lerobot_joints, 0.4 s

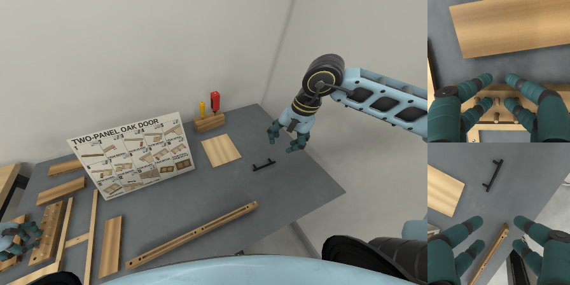R joints 100 70 -90 121 -82 97 6, 399 -266 302, 0 0 -100, -70 -71 0, 38, tips 19 -28 131, 19 27 131, -19 27 131, -19 -28 131. L joints 72 98 -117 75 -73 48 -13, 243 654 37, 0 0 -100, 96 29 0, 15, tips 19 16 131, 19 -15 131, -19 -16 131, -19 15 131. Torso joints 773. Base. Camera 127 -7 667, 62 -7 -78, -10 -99 0
{"right_j1.pos": 100.4, "right_j2.pos": 70.4, "right_j3.pos": -89.7, "right_j4.pos": 121.3, "right_j5.pos": -82.1, "right_j6.pos": 96.7, "right_j7.pos": 5.9, "right_grip.pos": 34, "right_thumb_x.pos": 18.6, "right_thumb_y.pos": -27.6, "right_thumb_z.pos": 131.0, "right_index_x.pos": 18.6, "right_index_y.pos": 27.0, "right_index_z.pos": 130.9, "right_middle_x.pos": -18.6, "right_middle_y.pos": 27.1, "right_middle_z.pos": 131.0, "right_ring_x.pos": -18.6, "right_ring_y.pos": -27.5, "right_ring_z.pos": 131.1, "left_j1.pos": 72.1, "left_j2.pos": 97.9, "left_j3.pos": -116.6, "left_j4.pos": 74.7, "left_j5.pos": -72.8, "left_j6.pos": 48.4, "left_j7.pos": -13.5, "left_grip.pos": 14, "left_thumb_x.pos": 18.8, "left_thumb_y.pos": 16.0, "left_thumb_z.pos": 130.7, "left_index_x.pos": 18.6, "left_index_y.pos": -15.5, "left_index_z.pos": 130.6, "left_middle_x.pos": -18.6, "left_middle_y.pos": -15.9, "left_middle_z.pos": 130.9, "left_ring_x.pos": -18.6, "left_ring_y.pos": 15.1, "left_ring_z.pos": 130.6, "t1.pos": 772.8, "forward.pos": 0.0, "left.pos": 0.0, "turn_left.pos": 0.0}

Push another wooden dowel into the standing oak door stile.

{"right_j1.pos": 100.4, "right_j2.pos": 70.3, "right_j3.pos": -89.7, "right_j4.pos": 121.2, "right_j5.pos": -82.1, "right_j6.pos": 96.7, "right_j7.pos": 5.9, "right_grip.pos": 35, "right_thumb_x.pos": 18.6, "right_thumb_y.pos": -27.9, "right_thumb_z.pos": 131.0, "right_index_x.pos": 18.6, "right_index_y.pos": 27.8, "right_index_z.pos": 130.8, "right_middle_x.pos": -18.6, "right_middle_y.pos": 27.8, "right_middle_z.pos": 130.9, "right_ring_x.pos": -18.6, "right_ring_y.pos": -27.5, "right_ring_z.pos": 131.0, "left_j1.pos": 72.0, "left_j2.pos": 97.8, "left_j3.pos": -116.6, "left_j4.pos": 74.6, "left_j5.pos": -72.7, "left_j6.pos": 48.3, "left_j7.pos": -13.5, "left_grip.pos": 7, "left_thumb_x.pos": 18.8, "left_thumb_y.pos": 12.5, "left_thumb_z.pos": 130.7, "left_index_x.pos": 18.6, "left_index_y.pos": -11.5, "left_index_z.pos": 130.6, "left_middle_x.pos": -18.6, "left_middle_y.pos": -10.9, "left_middle_z.pos": 130.9, "left_ring_x.pos": -18.6, "left_ring_y.pos": 10.1, "left_ring_z.pos": 130.9, "t1.pos": 772.8, "forward.pos": -0.1, "left.pos": -0.2, "turn_left.pos": 0.0}
